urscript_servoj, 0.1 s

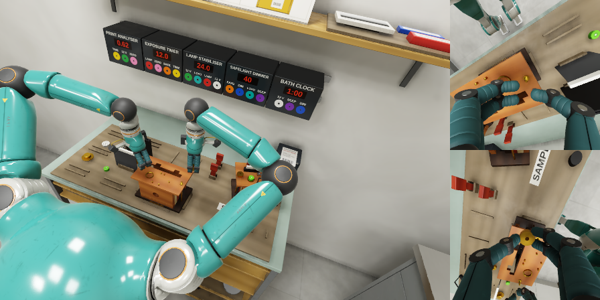R joints 134 65 -72 109 117 -100 -123, 428 -113 206, 1 0 -100, -93 -35 -1, 16, tips 0 -16 145, 12 18 146, -12 18 146. L joints 152 67 -97 122 -59 74 138, 388 78 166, 5 -9 -99, 54 84 -5, 16, tips 0 17 129, 12 -16 131, -12 -16 130. Torso joints 378. Base. Camera -101 -327 823, 72 15 -68, 32 -94 13
servoj([2.3412, 1.1303, -1.2533, 1.9047, 2.0399, -1.7411, -2.1506]) # right
rq_move(222) # right
set_thumb([0.000, -0.016, 0.145]) # right
set_index([0.012, 0.018, 0.146]) # right
set_middle([-0.012, 0.018, 0.146]) # right
servoj([2.6565, 1.1638, -1.6931, 2.1339, -1.0249, 1.2938, 2.4155]) # left
rq_move(223) # left
set_thumb([0.000, 0.017, 0.129]) # left
set_index([0.012, -0.016, 0.131]) # left
set_middle([-0.012, -0.016, 0.130]) # left
set_torso([0.378])
set_base([0.000, 0.000, 0.0000])

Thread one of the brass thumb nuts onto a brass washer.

servoj([2.3240, 1.1070, -1.2114, 1.9699, 2.0492, -1.7300, -2.3232]) # right
rq_move(252) # right
set_thumb([0.000, -0.008, 0.142]) # right
set_index([0.012, 0.010, 0.143]) # right
set_middle([-0.012, 0.011, 0.144]) # right
servoj([2.6548, 1.1643, -1.6940, 2.1349, -1.0264, 1.2920, 2.4155]) # left
set_middle([-0.012, -0.015, 0.130]) # left
set_base([0.000, 0.000, -0.0001])
